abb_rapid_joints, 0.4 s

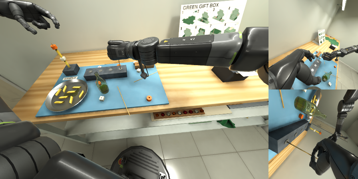R joints 119 0 -106 86 20 -8 11, 528 278 166, 80 54 -26, -57 82 -3, 0, tips 17 38 106, 20 52 108, 6 43 68, -10 41 60, -21 40 55. L joints 137 75 -97 48 143 -106 1, 416 506 290, -22 -79 -57, -96 27 0, 66, tips 15 -6 125, 24 -87 125, 6 -87 125, -10 -40 66, -21 -39 60. Torso joints 182. Base. Head 20 43. Camera 152 32 397, 57 25 -79, 34 -94 -5
T_ROB_R: MoveAbsJ [119.3,-0.1,-105.7,85.9,20.0,-7.9,11.1], vmax, fine, tool0;
T_ROB_R: g_MoveTo 0.0;
T_ROB_R: Set_thumb [17.3,38.2,106.5];
T_ROB_R: Set_index [19.6,51.5,107.9];
T_ROB_R: Set_middle [6.2,43.4,68.0];
T_ROB_R: Set_ring [-9.7,40.8,60.3];
T_ROB_R: Set_little [-21.2,40.2,54.9];
T_ROB_L: MoveAbsJ [137.5,75.0,-97.2,47.6,143.2,-106.4,0.8], vmax, fine, tool0;
T_ROB_L: g_MoveTo 66.3;
T_ROB_L: Set_thumb [15.1,-5.9,124.5];
T_ROB_L: Set_index [23.6,-87.1,125.2];
T_ROB_L: Set_middle [6.4,-87.2,125.5];
T_ROB_L: Set_ring [-9.7,-40.5,66.3];
T_ROB_L: Set_little [-21.1,-38.9,59.6];
Set_torso [182.0];
Set_base [0.0,0.0,0.0];
Set_head [20.0,43.0];

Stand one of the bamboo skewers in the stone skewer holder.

T_ROB_R: MoveAbsJ [117.9,0.0,-105.3,86.1,19.1,-8.6,10.5], vmax, fine, tool0;
T_ROB_R: g_MoveTo 0.2;
T_ROB_R: Set_thumb [16.8,39.6,105.9];
T_ROB_R: Set_index [20.1,49.0,106.7];
T_ROB_R: Set_middle [6.1,43.5,68.5];
T_ROB_R: Set_ring [-9.8,41.0,60.1];
T_ROB_R: Set_little [-20.2,39.9,54.6];
T_ROB_L: Set_thumb [15.5,-5.2,124.5];
T_ROB_L: Set_index [23.4,-87.0,125.0];
T_ROB_L: Set_middle [6.3,-87.4,125.5];
T_ROB_L: Set_ring [-9.8,-40.8,65.4];
T_ROB_L: Set_little [-20.8,-38.8,59.7];
Set_base [-0.2,-0.1,0.0];
